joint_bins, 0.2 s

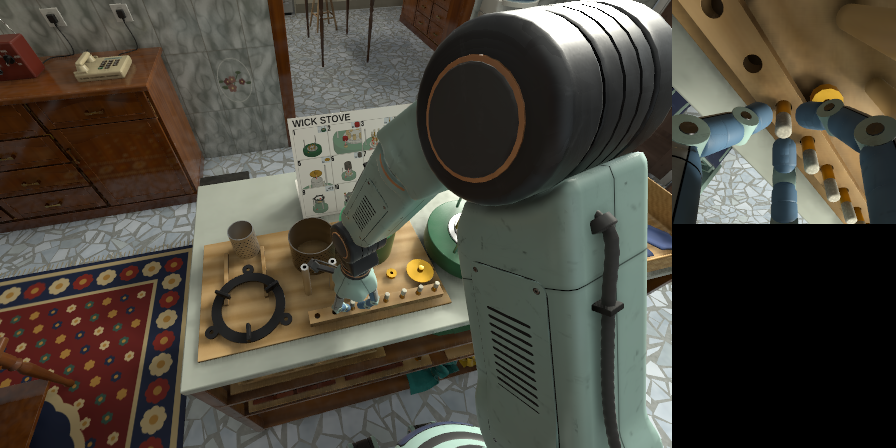R joints -14 23 129 -6 21 79, 343 90 881, 0 -1 -100, 50 -87 0, 21, tips 0 -18 146, 16 9 147, -16 10 146. Torso joints 287. Base. Head -12 50. Camera 47 194 1534, 63 -13 -77, -21 -98 0

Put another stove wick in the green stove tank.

128 130 128 128 126 128 27 128 128 127 126 127 127 129 127 127 128 128 128 128 128 128
